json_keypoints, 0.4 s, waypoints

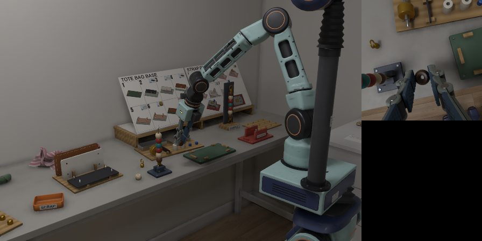R 524 102 131, 38 -3 -92, -11 -99 -1, 25. Base. Camera -505 1171 677, 66 -69 -30, -72 -69 -1
{"arm": {"points": [478.0, 105.5, 241.9, 525.9, 123.9, 131.2, 521.2, 79.7, 130.7]}, "base": [0.0, 0.0, 0.000]}

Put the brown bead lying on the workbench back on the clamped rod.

{"arm": {"points": [499.9, 176.2, 375.1, 544.7, 197.5, 264.1, 545.2, 157.7, 263.7]}}
